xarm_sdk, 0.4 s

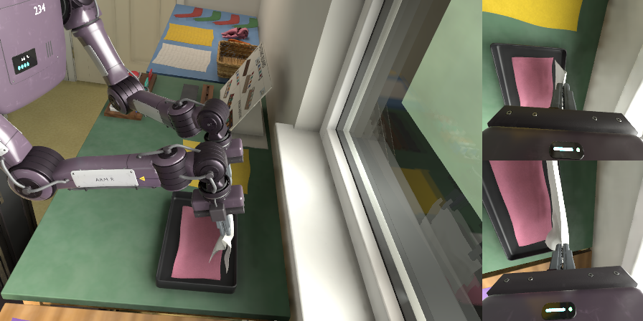R 647 -70 163, 28 8 -96, 92 25 29, 2. L 599 102 163, 28 8 -96, 92 25 29, 2. Base. Camera 737 -670 846, -11 78 -61, 95 26 16
right.set_servo_cartesian([647.2, -70.2, 162.8, 163.3, -0.1, 105.3])
right.set_gripper_position(15)
left.set_servo_cartesian([598.7, 102.3, 163.1, 163.1, -0.2, 105.3])
left.set_gripper_position(14)
base.move(0.0, 0.0, 0.0)

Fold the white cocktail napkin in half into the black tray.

right.set_servo_cartesian([650.6, -70.1, 143.7, 162.9, -0.1, 105.8])
right.set_gripper_position(0)
left.set_servo_cartesian([602.0, 103.5, 144.2, 162.9, -0.2, 105.3])
left.set_gripper_position(0)
base.move(0.0, 0.2, 0.0)
